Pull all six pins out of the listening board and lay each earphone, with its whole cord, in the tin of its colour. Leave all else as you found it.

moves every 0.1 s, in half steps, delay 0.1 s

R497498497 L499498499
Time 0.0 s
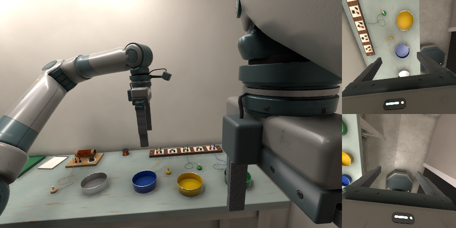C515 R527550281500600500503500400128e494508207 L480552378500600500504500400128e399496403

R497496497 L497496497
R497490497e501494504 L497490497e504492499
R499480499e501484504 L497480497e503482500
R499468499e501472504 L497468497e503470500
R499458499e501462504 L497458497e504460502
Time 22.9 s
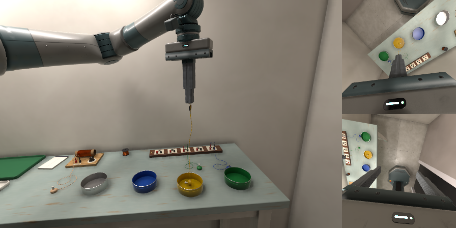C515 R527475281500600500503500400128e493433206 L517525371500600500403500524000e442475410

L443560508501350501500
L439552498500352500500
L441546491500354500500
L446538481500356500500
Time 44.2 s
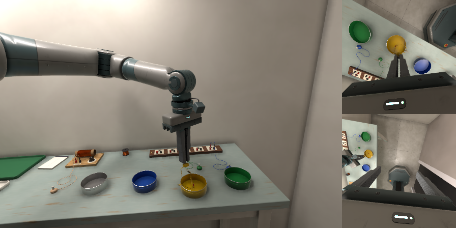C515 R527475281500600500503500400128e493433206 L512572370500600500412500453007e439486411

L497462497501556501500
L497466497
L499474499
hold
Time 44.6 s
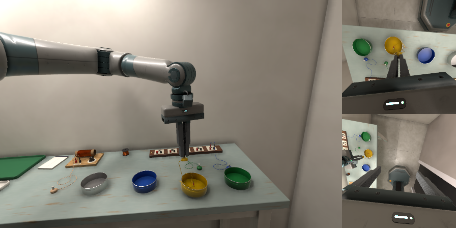C515 R527475281500600500503500400128e493433207 L512567370500600501403500476007e439484411

hold
hold
hold
hold
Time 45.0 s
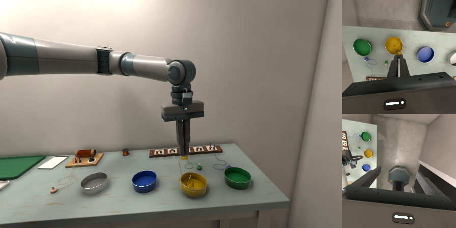C515 R527475281500600500503500400128e493433207 L512566371500600501403500476007e439484411

hold
hold
hold
hold
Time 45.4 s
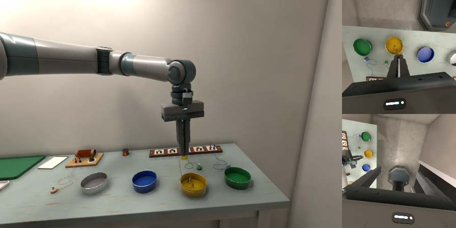C515 R527475281500600500503500400128e493433206 L512566370500600501403500476007e439484411

hold
hold
hold
hold
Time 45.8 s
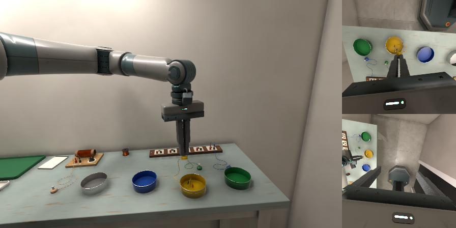C515 R527475281500600500503500400128e493433206 L512566370500600501403500476007e439484411

hold
hold
hold
hold
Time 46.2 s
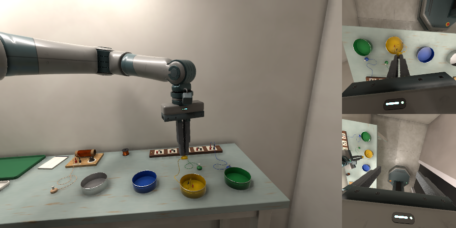C515 R527475281500600500503500400128e493433206 L512566370500600501403500476007e439484411

hold
hold
hold
hold
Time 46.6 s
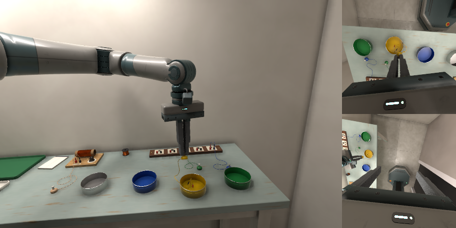C515 R527475281500600500503500400128e493433206 L512566370500600501403500476007e439484411

L511492498499464499500
L526486499499426499500
L538482498500394500500
L544482498500382500500e541496480
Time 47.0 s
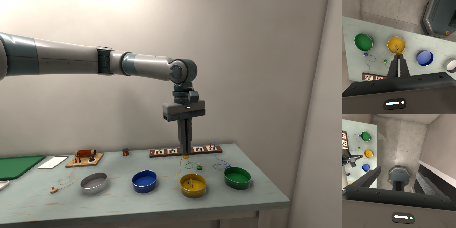C515 R527475281500600500503500400128e493433206 L515565371500600500414500448007e441484411

L547484498500378500500e542494478
L545486500501382499500
L532504503501414499500
L515524508501450499500
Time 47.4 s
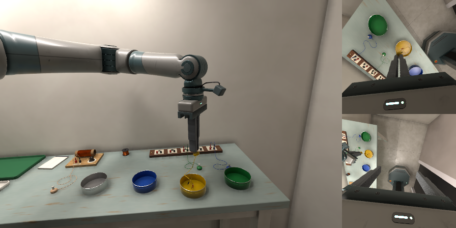C515 R527475281500600500503500400128e493433206 L522563371500600500461500408007e446483408

L498542510
L489548512
L484550512
L482552510
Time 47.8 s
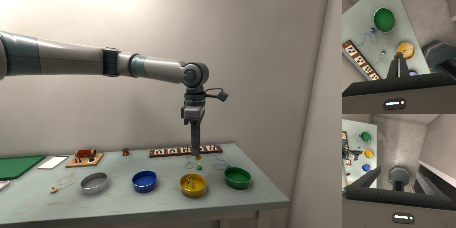C515 R527475281500600500503500400128e493433206 L522571373500600500469500405007e446486408

L483552502
L485552495500498500500
L490546480499492499500
L492540467500482500500
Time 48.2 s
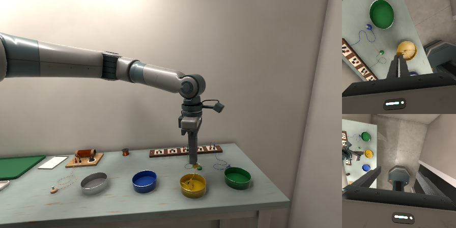C515 R527475281500600500503500400128e493433206 L520579373500600500470500405007e445490408

L497534457500476500500e526512484
L498534459500472500500
L500534467500470500500
L498534480499472499500
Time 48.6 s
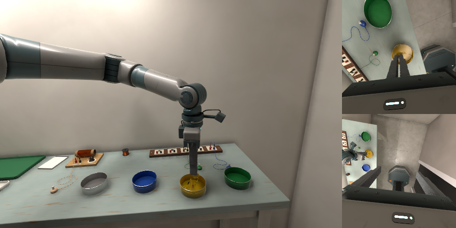C515 R527475281500600500503500400128e493433206 L520585367500600500484500401007e448492406

L498536489499478499500
L497534494
L497524497
hold
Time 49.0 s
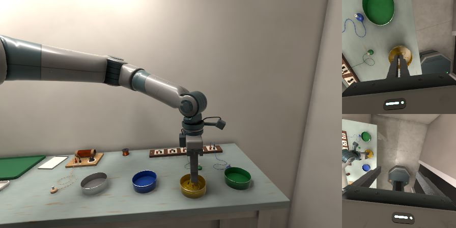C515 R527475281500600500503500400128e493433206 L519591366500600500493500400007e449494405

hold
hold
hold
L499496499501500501507
hold
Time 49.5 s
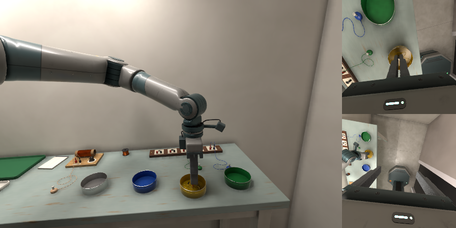C515 R527475281500600500503500400128e493433206 L519591366500600500493500400011e449495405

hold
hold
L497486497
L497468497
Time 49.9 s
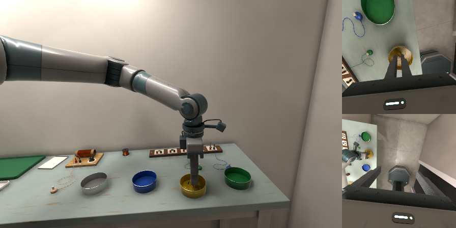C515 R527475281500600500503500400128e493433206 L519591366500600500493500400014e450494405

L499442499
L499422501
L498418518500500500510
L496428544500498500500
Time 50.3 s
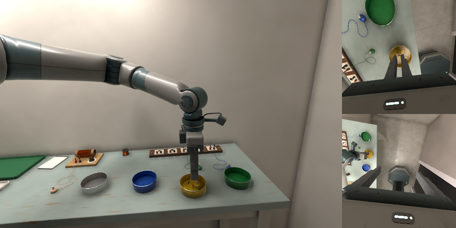C515 R527475281500600500503500400128e493433206 L519583366500600500493500400014e448491406

L496450579500494500500e465478521
L495472612500492500500e461482522
L493488630500490500500
L494496640500488500500
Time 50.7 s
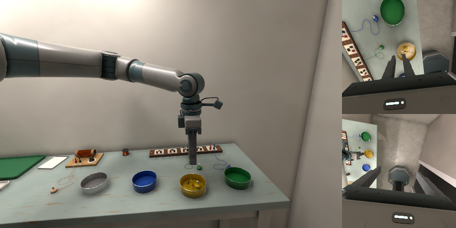C515 R527475281500600500503500400128e493433206 L519575378500600500496500400024e441487410

L493500643500488500500
L493504643501490499500
L493510643
L495514641501496499500e496506501
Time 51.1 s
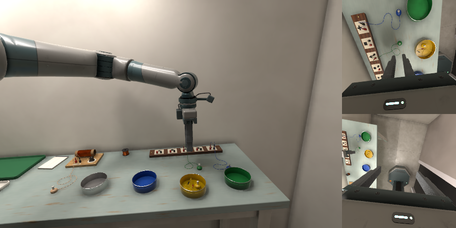C515 R527475281500600500503500400128e493433206 L519576401500600499502499400024e436488413

L494516629e506506497
L494516607
L496512576
hold
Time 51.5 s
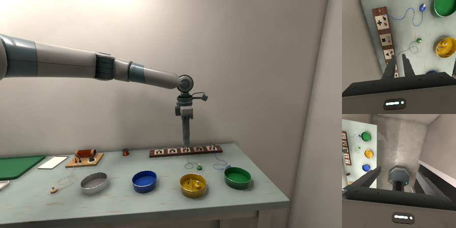C515 R527475281500600500503500400128e493433206 L518579421500600499503499400024e436489412

hold
L497498503
hold
hold
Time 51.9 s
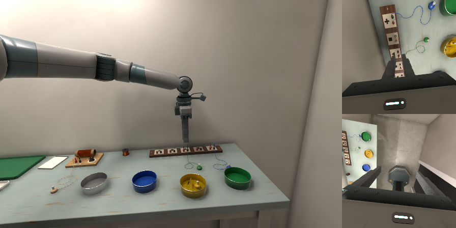C515 R527475281500600500503500400128e493433206 L518580425500600500503500400024e436489412

L499512501
L499526501
L499536501
L499540499
L499540499
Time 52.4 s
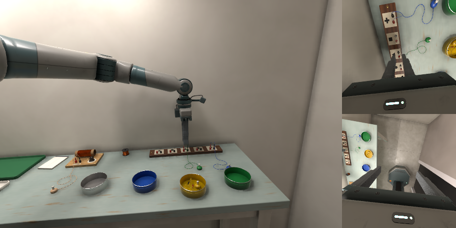C515 R527475281500600500503500400128e493433206 L518584425500600500503500400024e437491412

L499538499
L497526500
hold
hold
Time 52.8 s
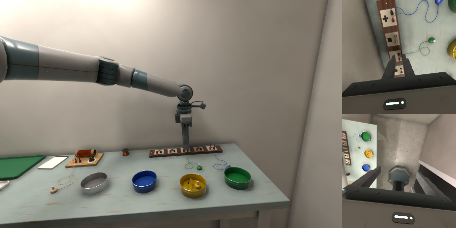C515 R527475281500600500503500400128e493433206 L518590425500600500503500400024e438493411

hold
L497496497503500500476
hold
hold
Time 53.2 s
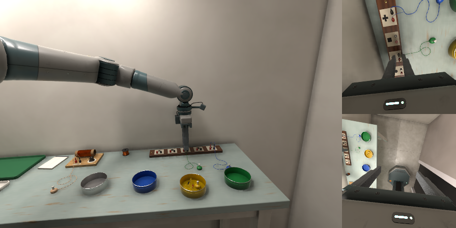C515 R527475281500600500503500400128e493433206 L518590425500600500503500400003e438493411

L497498497500500500500
hold
hold
hold
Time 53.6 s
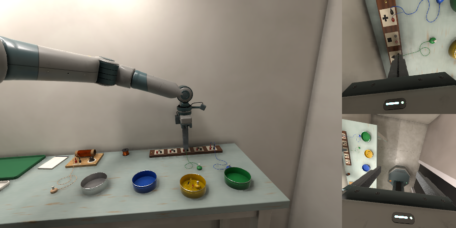C515 R527475281500600500503500400128e493433206 L518590425500600501503501400003e438493411

hold
L497496497
L499492499
L499488499
L499482499
L499474499
L497466497
L497456497
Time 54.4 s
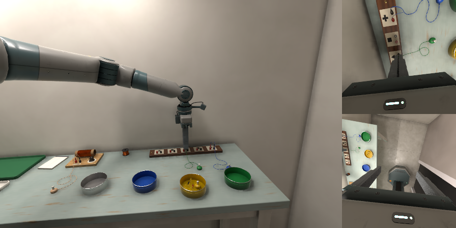C515 R527475281500600500503500400128e493433206 L518589425500600500503500400003e438493411

L497454497
L497466497
L499480499
hold
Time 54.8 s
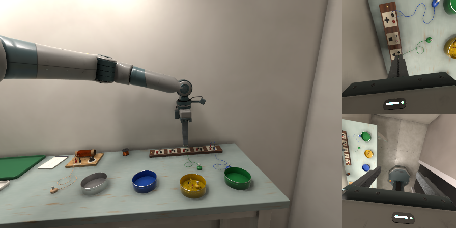C515 R527475281500600500503500400128e493433206 L518583425500600500503500400003e436491412

hold
hold
hold
hold
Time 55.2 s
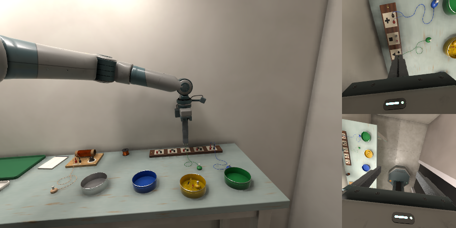C515 R527475281500600500503500400128e493433206 L518582425500600500503500400003e436491412

hold
L500476492
L504452480500496500500
L509420462500480500500e506470500
L513400445500460500500e510462499
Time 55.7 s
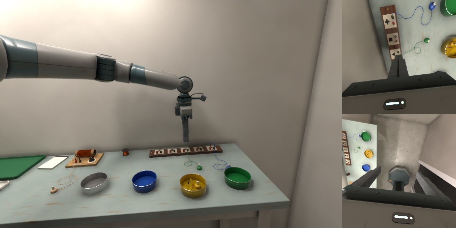C515 R527475281500600500503500400128e493433206 L519577423500600500506500400003e436489413

L519386432500444500500
L523382421500438500500
L525382411499436501500
L526382407499436501500
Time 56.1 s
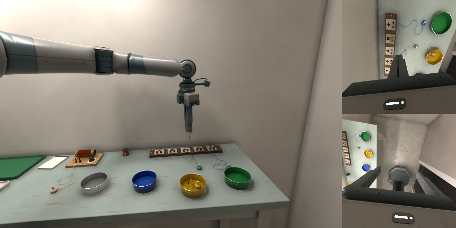C515 R527475281500600500503500400128e494432206 L522559412500600501536501407003e437482412

L526382409499434501500
L525382414500434500500e541462480
L520380426500434500500e542456478
L518380439500434500500e537452478
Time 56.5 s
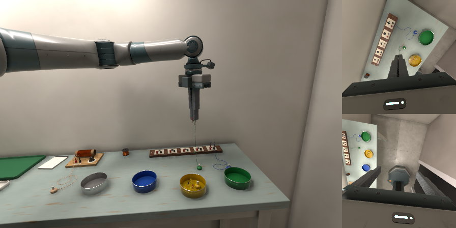C515 R527475281500600500503500400128e493433206 L527541398500600501567500425003e442476410

L515378457500434500500
L517380468500434500500
L523390474500434500500
L530406471500434500500
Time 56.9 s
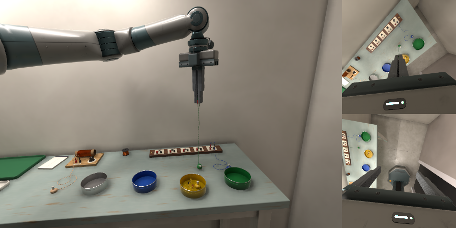C515 R527475281500600500503500400128e493433206 L530523393500600500589500454003e447469407

L540430464500436500500
L549452459500436500500
L559472452500436500500
L568486447501434499500
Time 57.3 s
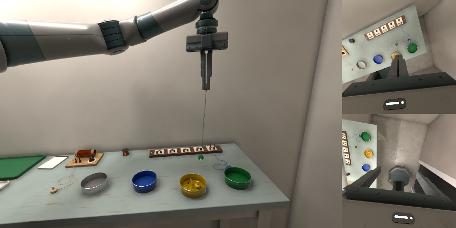C515 R527475281500600500503500400128e493433206 L537514387499600500599501488003e455465401

L573494443501434499500e576486438
L573496440501434499500e575486433
L570496443500434497500e570486435
L564496448500434497500
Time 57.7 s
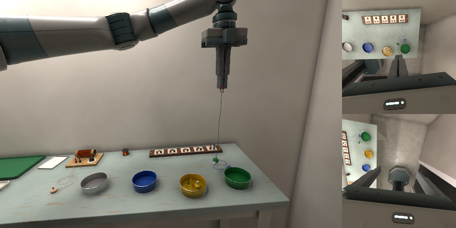C515 R527475281500600500503500400128e493433206 L549513378499600500597501524003e466462391

L552498456501436499500
L543498464501436499500
L533498471501436499500
L525498477501438499500
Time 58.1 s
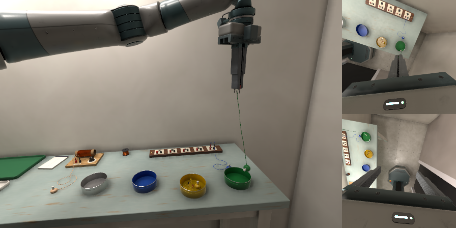C515 R527475281500600500503500400128e493433206 L557513373499600500583500556003e474462383

L514498485500454500500
hold
hold
L497496497500498497500
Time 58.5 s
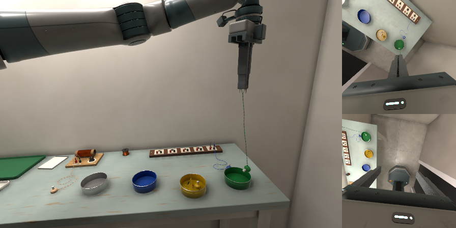C515 R527475281500600500503500400128e493433206 L559514371499600500570501571003e476462381

hold
hold
L497496497500500500500
hold
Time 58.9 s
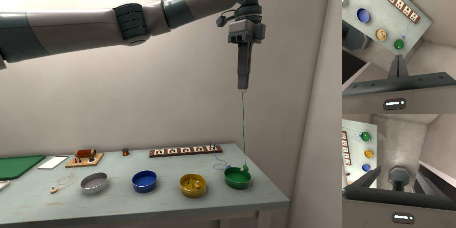C515 R527475281500600500503500400128e493433206 L559513371500600500570500571003e475462382

hold
L496498496
hold
hold
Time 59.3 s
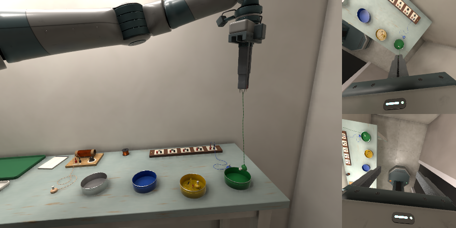C515 R527475281500600500503500400128e493433206 L559513371500600500570500571003e475462381

L497498497
hold
hold
hold
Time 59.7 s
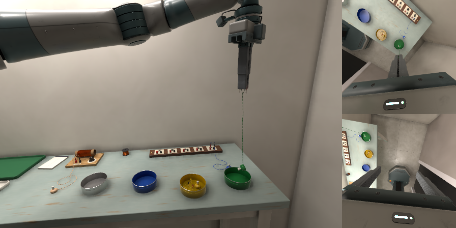C515 R527475281500600500503500400128e493433206 L559514371500600500570500571003e475462381

hold
hold
hold
hold
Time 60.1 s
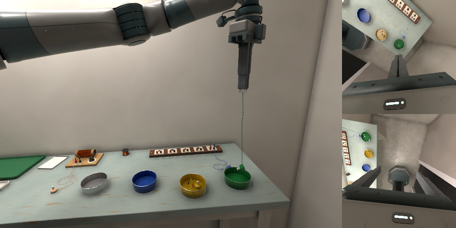C515 R527475281500600500503500400128e493433206 L559514371500600500570500571003e475462381

hold
hold
hold
hold
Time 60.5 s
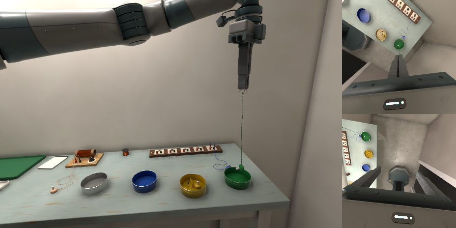C515 R527475281500600500503500400128e493433206 L559514371500600500570500571003e475462381

hold
hold
hold
hold
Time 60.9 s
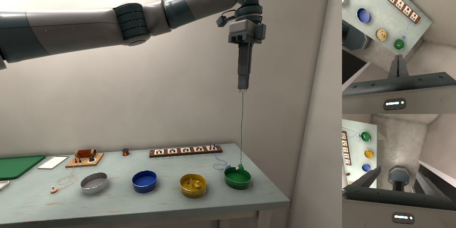C515 R527475281500600500503500400128e493433206 L559514371500600500570500571003e475462381

L496498498500508500500
L489502497500546500500
L482510495500592500500e494506508
L478522493500628500500e489512515
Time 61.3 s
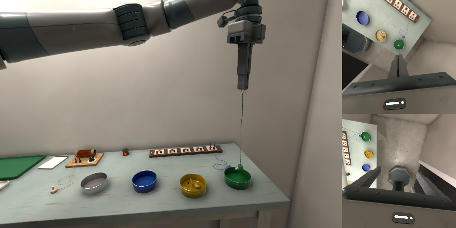C515 R527475281500600500503500400128e493433206 L558514371500600500582500557003e475462382

L476534492500644500500e491518516
L479546492500650500500e491528516
L482556495500652500500e496534514
L485560511500652500500e491536516
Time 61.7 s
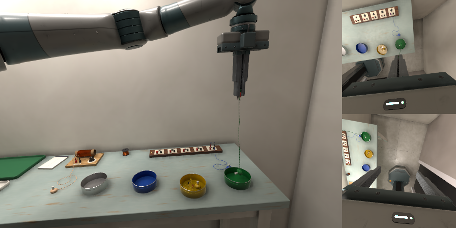C515 R527475281500600500503500400128e493433206 L555521370500600500598500481003e472465386

L484564530500648500500
L490562543500646500500
L494558551500642500500
L506550551500640500500
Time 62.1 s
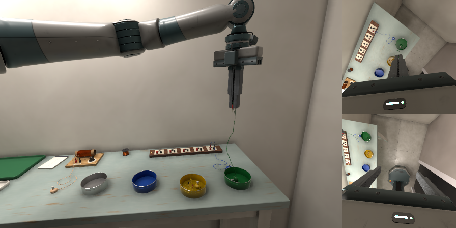C515 R527475281500600500503500400128e493433206 L554531376500600500555500416003e470471389

L511544549501638499500e513522491
L517538543501636499500e519518483
L523532538501634499500e528514472
L529526530501634499500e536516462
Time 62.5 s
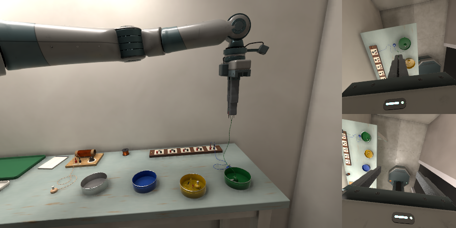C515 R527475281500600500503500400128e493433206 L557538383500600499484499401003e471475388

L534524520501634499500e544514453
L535526512501634499500
L534530499501638499500
L535534488501642499500
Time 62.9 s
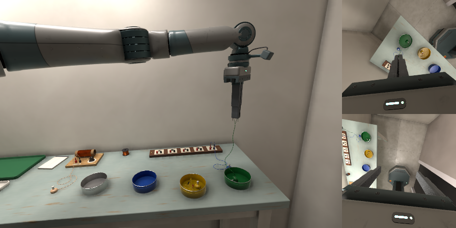C515 R527475281500600500503500400128e493433206 L562543386499600499422499437003e477477382

L534540472501646499500
L531544459501650499500
L524546443501652499500e529526455
L515546430500654497500e522524470
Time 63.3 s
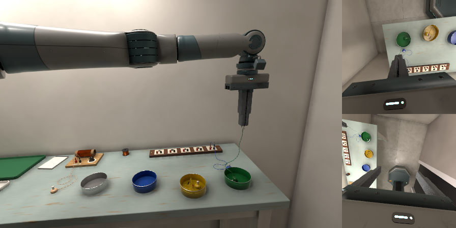C515 R527475281500600500503500400128e493433206 L568550381499600500401499513003e483481374

L506540420499654499500e511520479
L496534412499654499500e511520488
L482528411500644500500e499518501
L469528415500630500500e492518512
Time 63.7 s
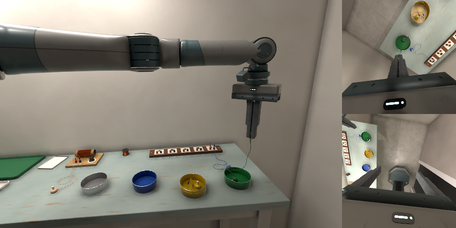C515 R527475281500600500503500400128e493432206 L569556369500600501443499582003e483483374

L450526426499594501500e476516530
L435526443499556501500
L421524466
L411526488
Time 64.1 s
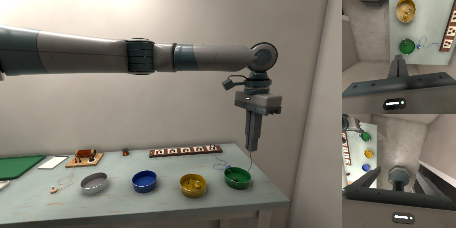C515 R527475281500600500503500400128e493432206 L561561359500600501481499598003e478485381

L410526513
L417528536
L433528557
L451530571e452510543
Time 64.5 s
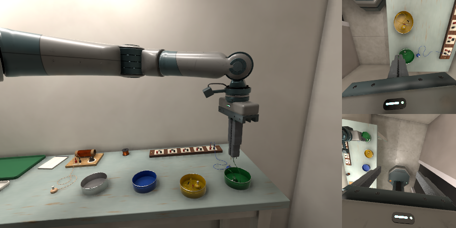C515 R527475281500600500503500400128e493433206 L548565363500600501482499598003e468488392

L469532579
L487532584500500500500
L503536578
L517540568
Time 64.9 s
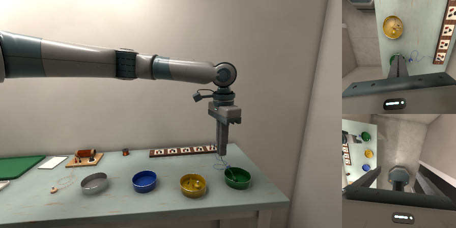C515 R527475281500600500503500400128e493433206 L545571376499600500481500598003e463490396

L527544543
L533548519
L532544490
L523542466
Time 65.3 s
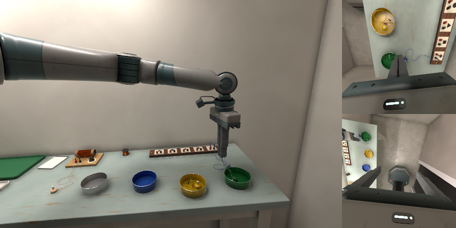C515 R527475281500600500503500400128e493433206 L549579381499600500481500598003e467494392

L517536450
L512530444
L514528450e530514465
L519526459
